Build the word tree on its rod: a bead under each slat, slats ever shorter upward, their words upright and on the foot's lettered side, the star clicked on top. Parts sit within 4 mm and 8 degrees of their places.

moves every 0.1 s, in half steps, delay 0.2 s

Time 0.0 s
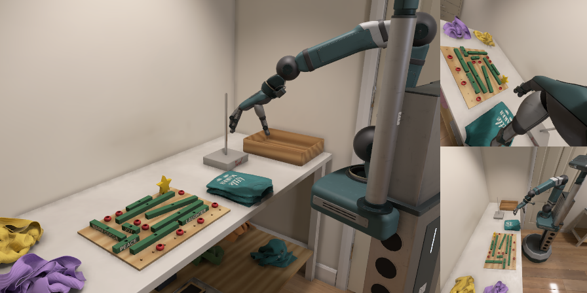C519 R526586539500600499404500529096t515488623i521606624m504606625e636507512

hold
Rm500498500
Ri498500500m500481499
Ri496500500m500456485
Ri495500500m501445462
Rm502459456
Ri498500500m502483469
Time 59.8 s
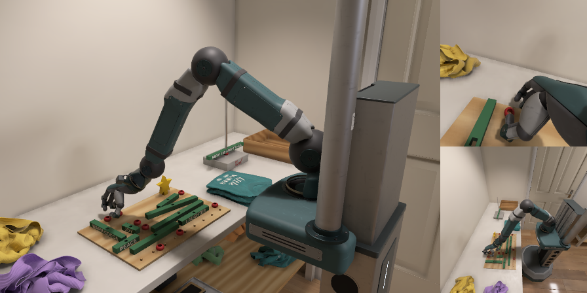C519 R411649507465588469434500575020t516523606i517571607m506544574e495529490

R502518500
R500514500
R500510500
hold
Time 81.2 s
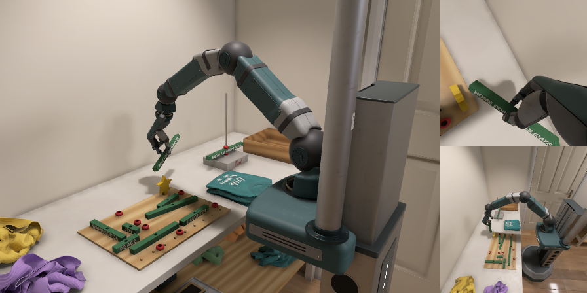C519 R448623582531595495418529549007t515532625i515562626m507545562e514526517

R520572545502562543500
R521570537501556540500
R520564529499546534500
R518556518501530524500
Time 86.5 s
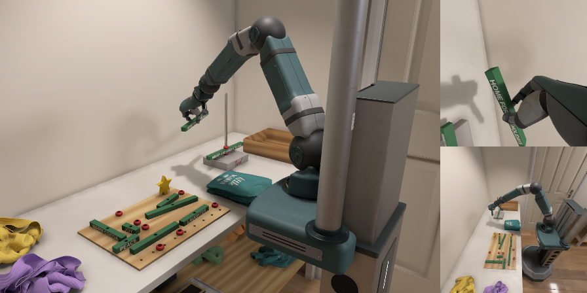C519 R477592613520581555407498536007t515532625i515562626m507545562e537508510

R558418550496514499500
R566426551494518501500
R572436552494520503500
R573456546494520503500
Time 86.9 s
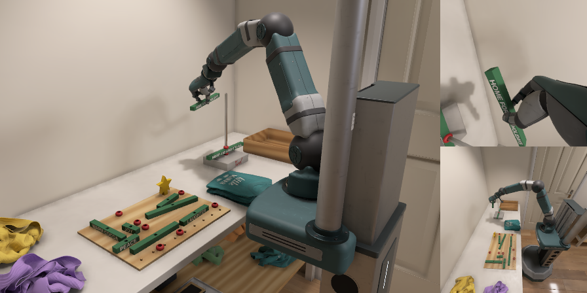C519 R486577622524582552410500543007t515532625i515562626m507545562e540507510

R569474539494520503500
R555490529494516503500
R538498519496512503500
R521500509
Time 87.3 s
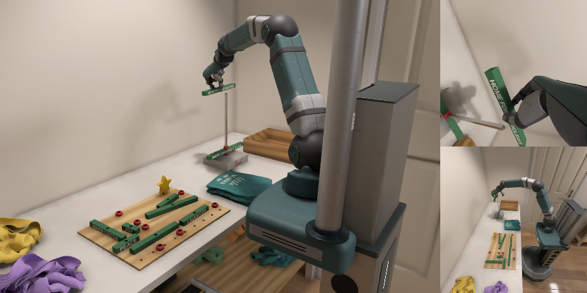C519 R502567631529586542418500557007t515532625i515562626m507545562e544508514

R508502503
hold
hold
hold
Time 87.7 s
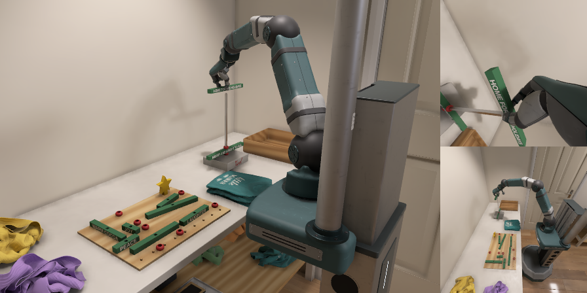C519 R505567633530587540420500560007t515532625i515562626m507545562e545509515

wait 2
R502506500
R502512498
R502514500
R500510500
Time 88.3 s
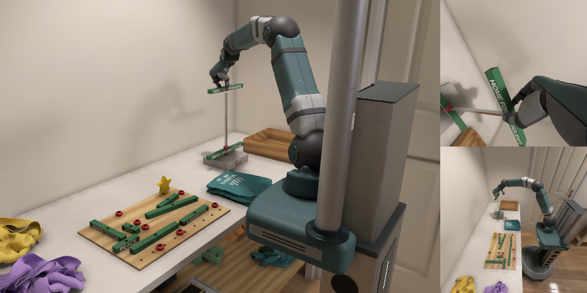C519 R506568633530587540420500560007t515532625i515562626m507545562e545509515

R500510500498500500500
R500510500
R500512500
R500512500
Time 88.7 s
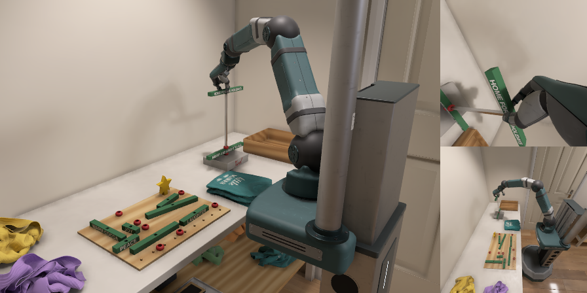C519 R506570633530587539420501560007t515532625i515562626m507545562e545509515

R500516498
R502520500
R502520502
R502514500
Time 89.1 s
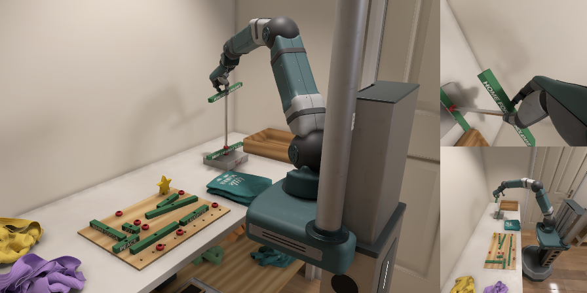C519 R505573633530587539420501560007t515532625i515562626m507545562e544509516

hold
R502504500
hold
hold
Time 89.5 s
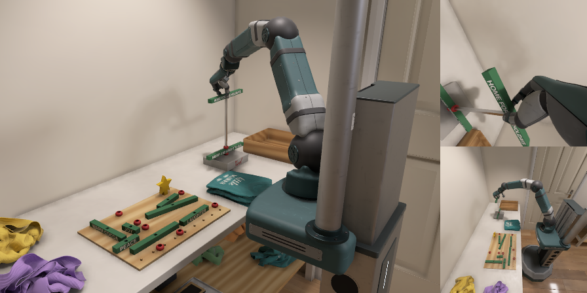C519 R506575633530587539420501560007t515532625i515562626m507545562e544510516

hold
R502514500
R502532500
R502556500
R502574500
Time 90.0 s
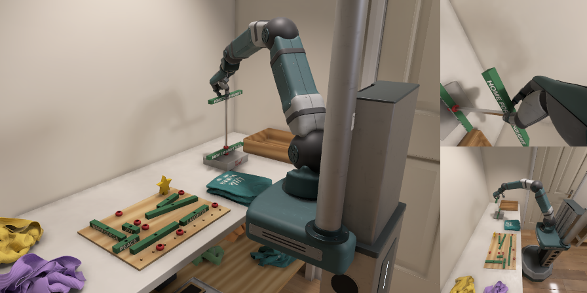C519 R506578633530587539420501560007t515532625i515562626m507545562e544510517

R500592500
R500602500
R500608500
R500608500
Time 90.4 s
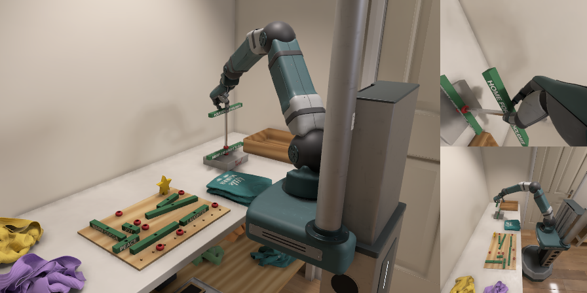C519 R506596633530587539420501560007t515532625i515562626m507545562e542514521

R500604500
R500598500
R500584498
R500570498
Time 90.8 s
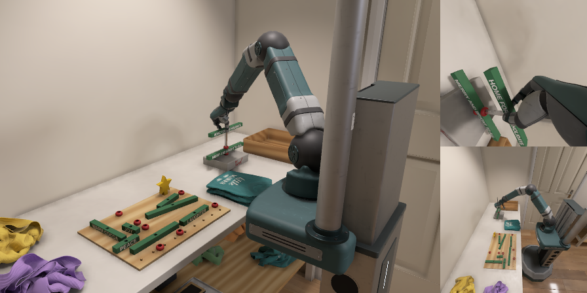C519 R506616633530587539420501560007t515532625i515562626m507545562e540519527

R500552500
R500536500
R500518500
hold
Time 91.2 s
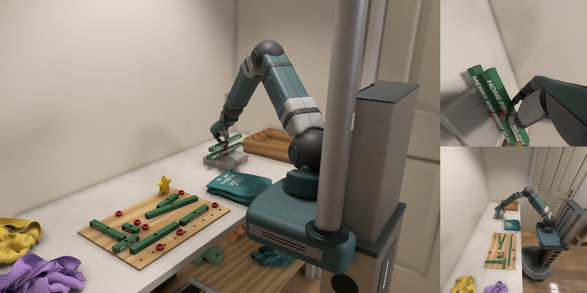C519 R506630633530587539420501560007t515532625i515562626m507545562e538527533

hold
Rt501509497i501491497
Rt500498501i500504501m500500502
Rt500483502i499523502m500500504
Rt499468501i499532501m499499509
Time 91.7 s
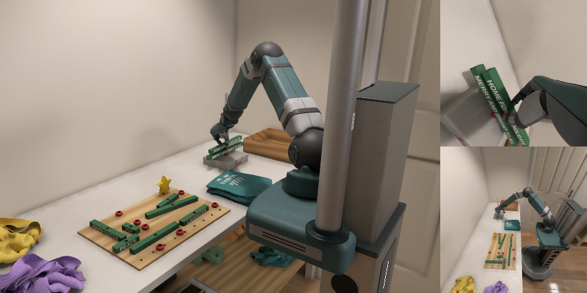C519 R506630633530587539420501560008t515531625i515563626m507545563e538527533

Rt500463498i499529498m500499505
Rt501474497i501523496m500500506
Rt501485497m500500505
Rt500493498
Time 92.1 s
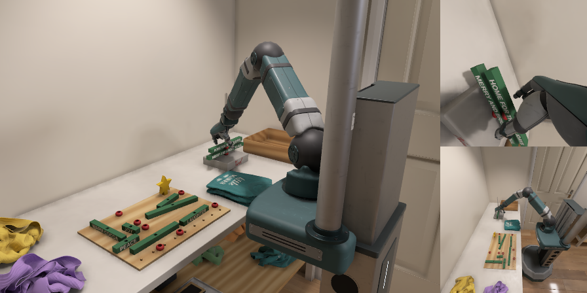C519 R506631633530587539420501560060t515495625i514596626m507544570e538527533

hold
hold
hold
hold
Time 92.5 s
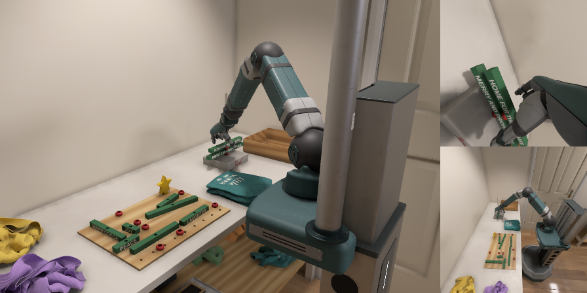C519 R506630633530587539420501560071t515488623i515603624m506544574e538527533

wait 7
R490496487499502504500t500515501i500488501
R478494471497504508500t500517499i500487501
R460488448494506513500t500515496i500488499
R448484433491508519500t500511490i500490489
R440482419489508521500t501511485i501488482
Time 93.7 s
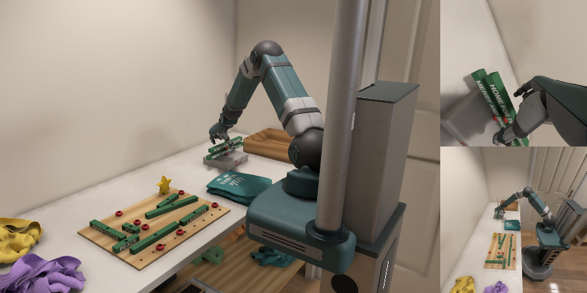C519 R503630630528588538421499561054t515500624i515593626m506544574e538525532

R437482413487508520500t501511487i501490485
R435484409487506519500t501511492i501491492
R435486409485506518500t499501499i499501501
R436488407485506518500t500504499i500496499m500500498
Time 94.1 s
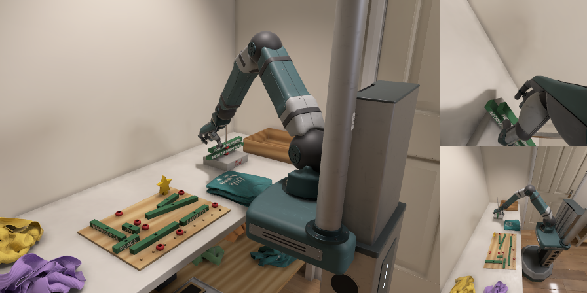C519 R491627614517593531425492566031t516515609i516578609m506544574e535518523

R436492405486504516500t500499499i500498499m500499500
R436496405484502514500t501502499i501495498m500500499
R436500405484502514500t501503500m500500501
R436504405484502514500t500500499
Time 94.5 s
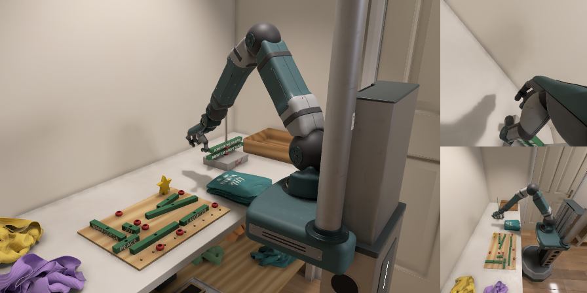C519 R478624595506597522429489569023t516520607i516573608m506544574e532512514

R436508405484502514500t500502499i500497499m500500498
R436514405484502514500t500498500i500500501m499500500
R436518405484502514500t500501500i500498500m500500499
R436520405484502514500t500501501i500501501m500500501
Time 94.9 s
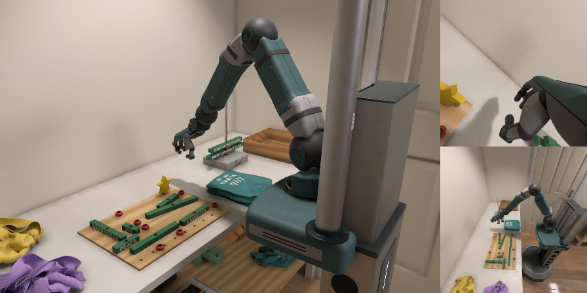C519 R465625575496599511431490571021t517521606i517570607m506544574e528510507

R436524407482502514500
R433528408482504516500t500501500m500500501
R433530410482504516500
R435532411482504516500
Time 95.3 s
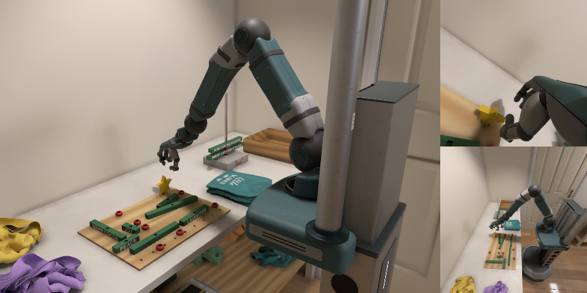C519 R450630554485599498433492574019t517523607i517570608m506544574e521511502

R435536413482504516500
R433538414480506515500
R434538417480506515500
R440536423480506515500
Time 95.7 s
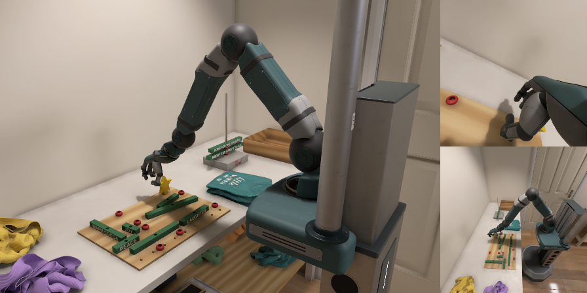C519 R436637536474596486437494577019t517523606i517571608m506544574e511516498

R446532434482506514500
R460524452487504510500
R474518468491504507500
R488508482
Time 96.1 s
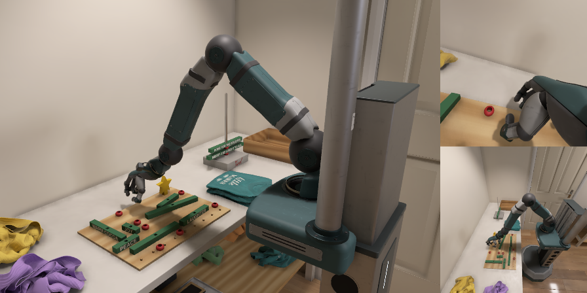C519 R424644521464590475441499580019t517523606i517571608m506544574e502522495

hold
hold
R500500500500500500500
hold
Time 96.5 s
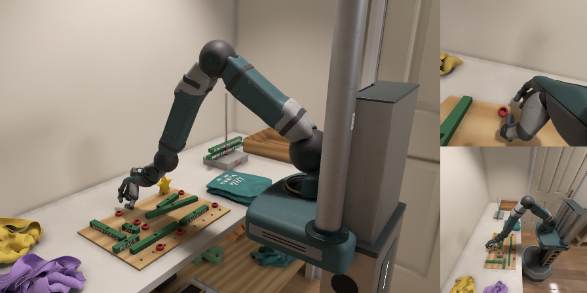C519 R422646518462588473442500581019t517523606i517571608m506544574e501524494

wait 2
R491504495500498500500
R483510488500496500500
R482514485500496500500
R485516488
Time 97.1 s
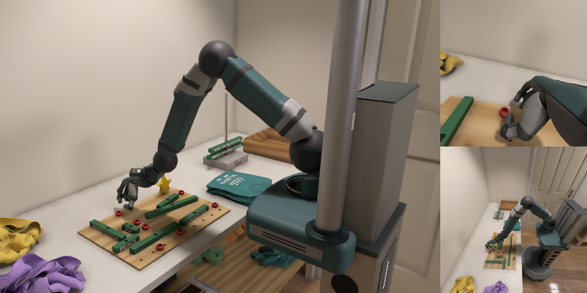C519 R420646517462588472441500580019t517523606i517571608m506544574e500525494

R491516493500498500500
R496518497
R500520500
R500518500
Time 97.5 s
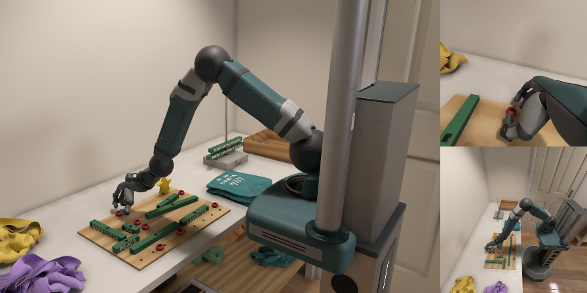C519 R418649515463588472439500579019t517523606i517571608m506544574e498527494

R500514500
R500510500
hold
hold
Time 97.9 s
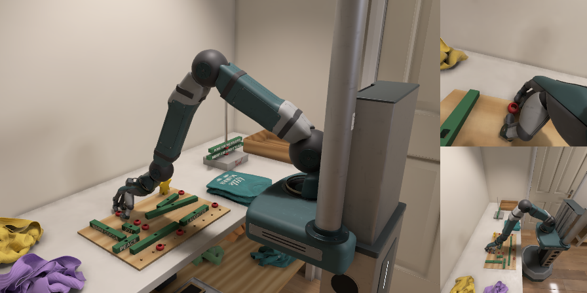C519 R418653515463588472439500579019t517523606i517571608m506544574e496530494

Rt501505500i501495500
hold
Ri500495500
Ri500495500
Rt500501500i500495500
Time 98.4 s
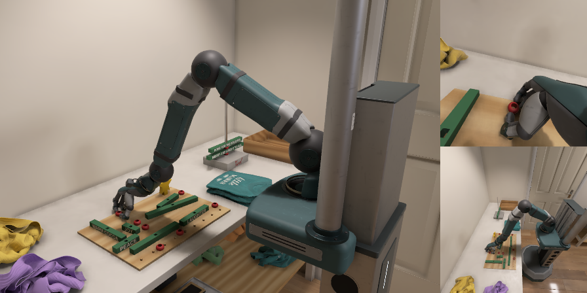C519 R418653515463588472439500579013t517527606i518566608m506544574e496530494

Rt500502500i501495500
Rt499499500i500499499
Rt500502499i500498498m500500497
hold
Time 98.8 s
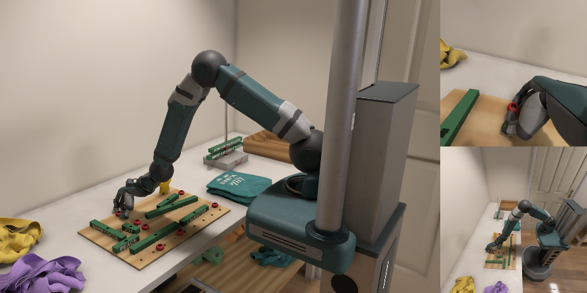C519 R418653515463588472439500579010t517528607i518563609m506544574e496530494

Rt501504499i501496499m500500497
Rm500500497
Rt500503499m500500497
Rm500500497
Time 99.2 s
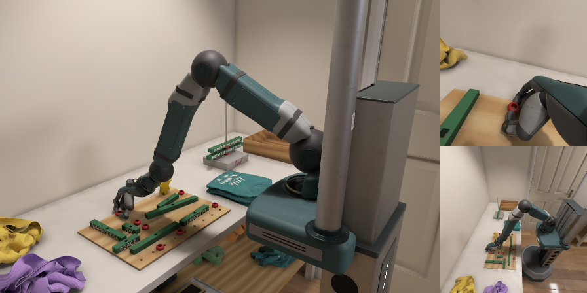C519 R418653515463588472439500579010t518529606i518563608m506544571e496530494

R500498500m500500497
R500486500
R502474500m500500497
R504468503
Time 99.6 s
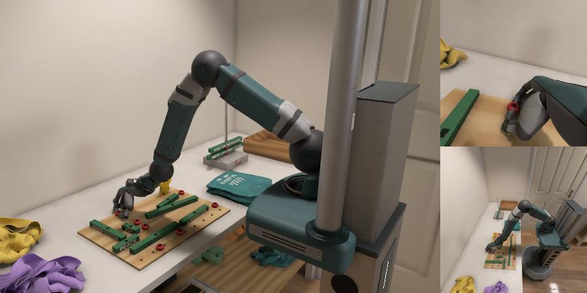C519 R418653515463588472439500579009t518530607i518563608m506544567e496529494

R505468509500502500500
R515466524500506500500
R527466542500510500500
R540458560500514500500
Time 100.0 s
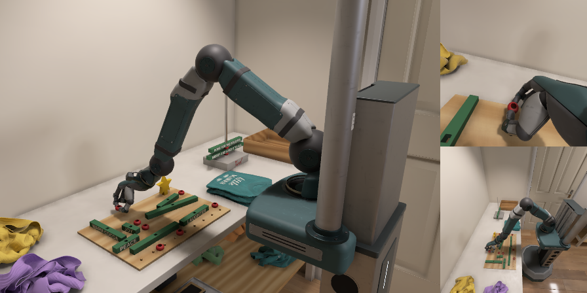C519 R419646516462588472440500580009t518530607i518563608m506544564e500524494

R547450571500516500500
R554444576500518500500
R556442576500518500500
R558440576500518498500
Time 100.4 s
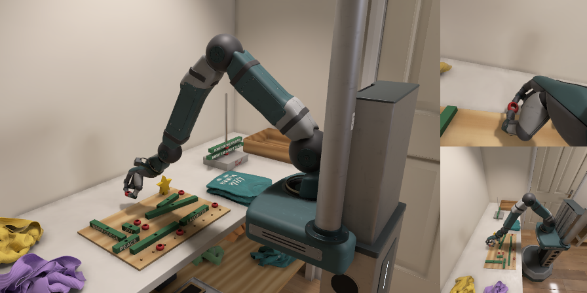C519 R427637529459588476449500586009t518530607i518563608m506544564e510517497

R558440576500518498500
R560438577500518498500
R561438575500518498500
R561438575502518500500
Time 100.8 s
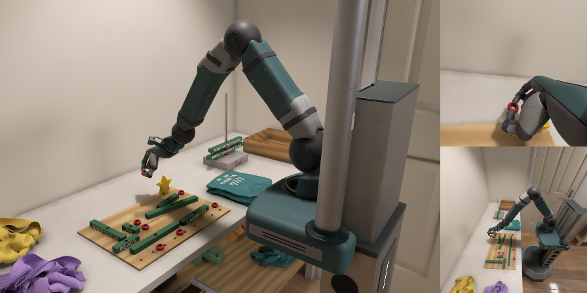C519 R439625544457588481460500592009t518530607i518563608m506544564e522509498

R561440575502518500500
R560440577500518498500
R563438575500518498500
R563440575502518498500
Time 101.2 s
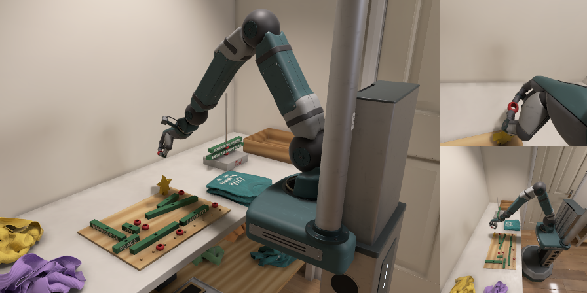C519 R451612559455588488473499596009t518530607i518563608m506544564e532504497

R565442575502518500500
R564442577500518500500
R566442577500518498500
R566446577500518498500
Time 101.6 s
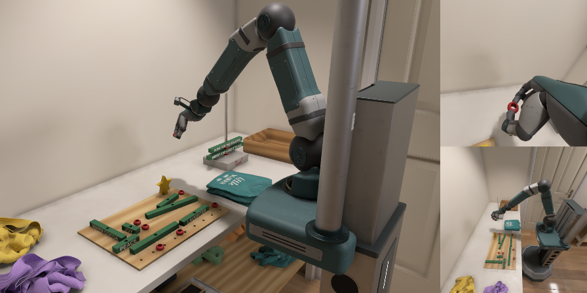C519 R464599575454589494486499599009t518530607i518563608m506544564e540500495

R566448577502518500500
R566450579502518500500
R568452580500518500500
R568454582500518500500
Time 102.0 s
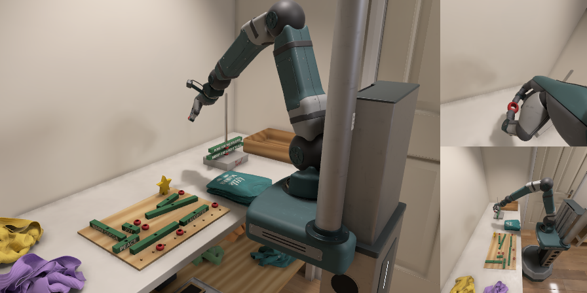C519 R475589588454589500497499600009t518530607i518563608m506544564e544500496

R568458582500518500500
R568462584500518500500
R569466586500518500500
R569470588500518500500
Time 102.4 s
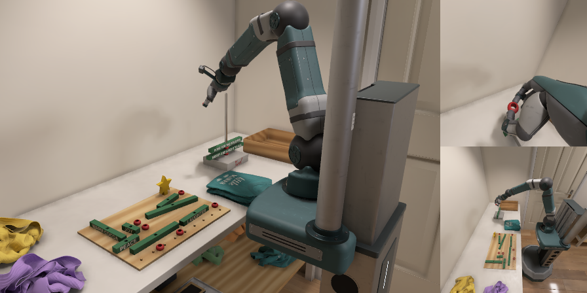C519 R488580605454589506511499599009t518530607i518563608m506544564e547500499

R567474588502516500500
R562482583502516500500
R553488574500514502500
R541494556500510502500
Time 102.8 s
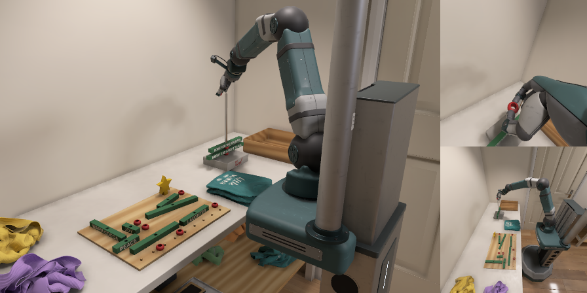C519 R503573625455589512524499597009t518530607i518563608m506544564e549505510

R527498538500506500500
R516500518
R507500507502502500500
hold
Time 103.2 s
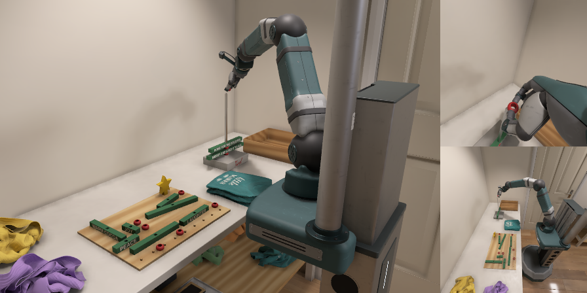C519 R510571635456589514530500595009t518530607i518563608m506544564e549508516

hold
hold
hold
hold
R492502501500498500500
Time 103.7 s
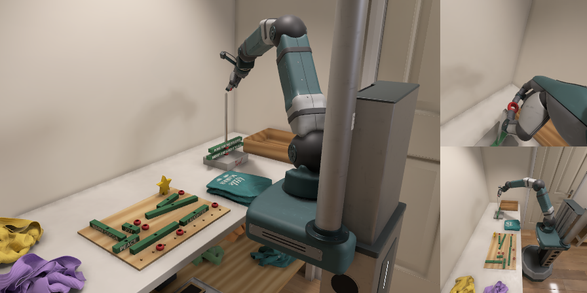C519 R511571636455588515531500595009t518530607i518563608m506544564e550508516

R483504504
R481504506500498500500
R485504504500498500500
R494506501
R498508500
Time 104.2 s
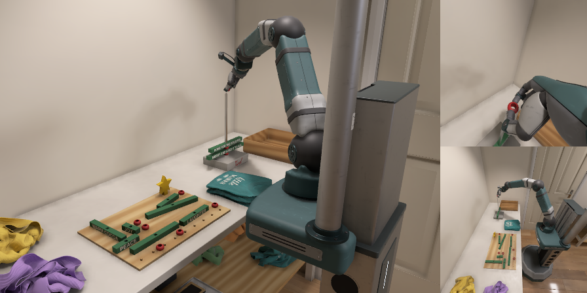C519 R508572637455588514529500596009t518530607i518563608m506544564e548509517

R500512500
R498514500
R498516500
R500518500
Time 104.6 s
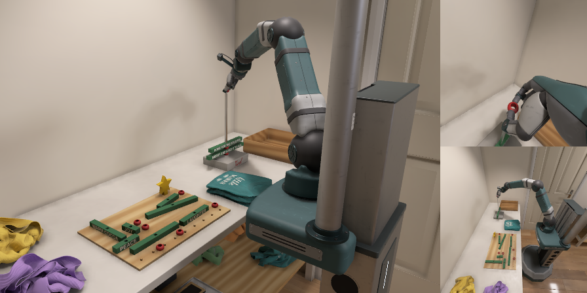C519 R508574637455588514529500596009t518530607i518563608m506544564e548510517

R500528500
R500540500
R500562500
R500580500
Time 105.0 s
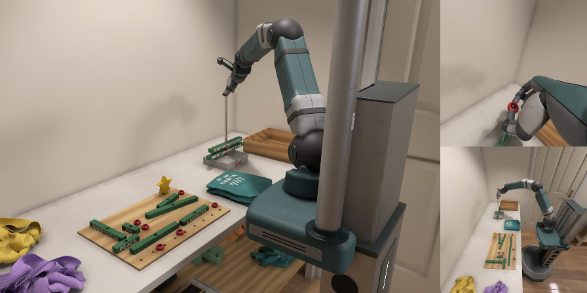C519 R508579637455588514529500596009t518530607i518563608m506544564e548511519

R500594500
R500598500
R502602500
R502600500
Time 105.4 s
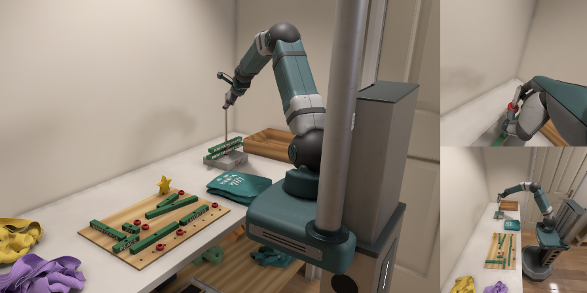C519 R507596637455588514529500596009t518530607i518563608m506544564e546515524

R500596500
R500588498
R500576500
R502562500
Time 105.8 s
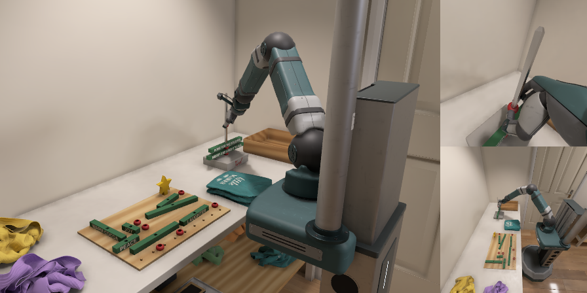C519 R507617637455588514529500596009t518530607i518563608m506544564e544523531

R502546500
R502532500
R500516500
R500504500
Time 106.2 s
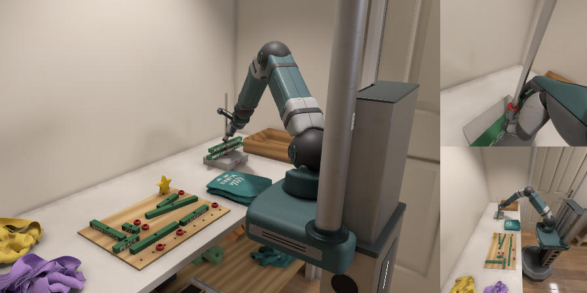C519 R508628637455588514529500596009t518530607i518563608m506544564e543527535

hold
hold
Ri500497499m500501500
R500500500t500501500i500499500m500501500
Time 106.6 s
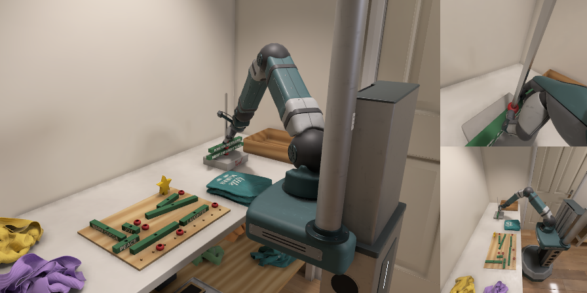C519 R508630637455588514529500596009t518530607i518563608m506544564e543528536

Rt500499500i500501500m500499500
Rt500496500i500503500m500499500
Rt500494499i500505499
Rt499490500i499511499m500500504
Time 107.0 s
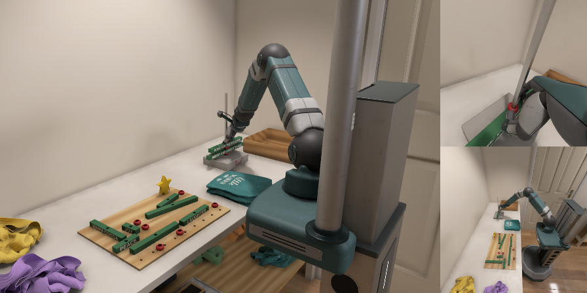C519 R508630637455588514529500596011t518528607i518565609m506543564e543528536

Rt499494500i499508499m500500506
Ri499504499m500500506
Rt499500500m500500506
hold
